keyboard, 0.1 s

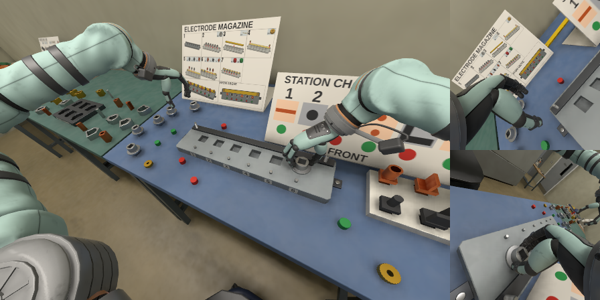R 136 342 245, 0 100 0, -99 0 12, 29, tips 12 16 104, 17 58 105, 3 57 106. L -182 240 457, 1 100 -1, -58 0 -81, 53, tips 13 -6 105, 18 -71 106, 4 -72 105. Base. Head 30 32. Camera 386, -12 73 67, 99 16 0

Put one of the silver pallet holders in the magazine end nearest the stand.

R> d1 r9 s1 e1 z12 thumb 0 -4 0 index 0 6 0 middle 0 6 0 L> a22 f9 w12 q1 x16 thumb 1 -15 -1 index 0 11 -1 middle 0 7 -1
